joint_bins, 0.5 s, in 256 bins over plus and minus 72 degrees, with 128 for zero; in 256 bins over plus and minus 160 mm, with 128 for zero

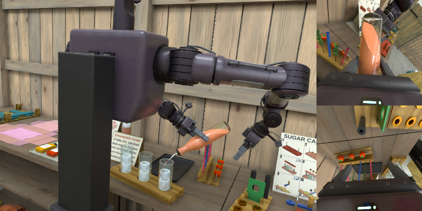R joints 84 72 -103 84 -63 29 15, 463 -360 185, 1 51 -86, -100 0 0, 110. L joints 67 19 -101 105 -14 -21 -76, 390 -216 232, 21 -82 -53, -76 -48 45, 59. Torso joints 870. Base. Camera -614 -506 570, 87 46 -19, 48 -88 7

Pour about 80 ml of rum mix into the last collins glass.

128 128 128 127 128 128 128 254 122 140 120 142 161 127 97 108 128 128 128 128
